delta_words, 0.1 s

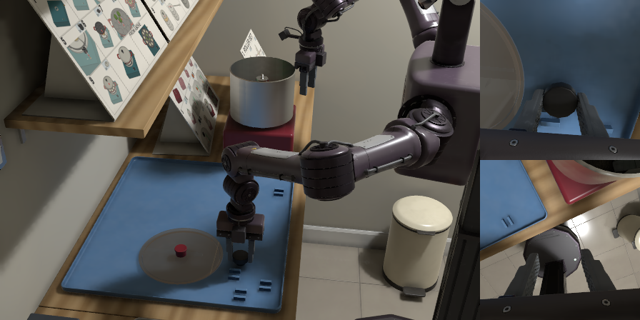R 203 724 1585, 0 100 0, 48 0 88, 52. L 6 972 1119, 0 100 0, 99 0 -14, 40. Base. Camera 1008, 0 52 85, 100 -1 0

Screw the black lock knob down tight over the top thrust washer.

R right 0 tipaway 0 L right 7 up 27 away 7 tipaway 0 close 39 B500500500
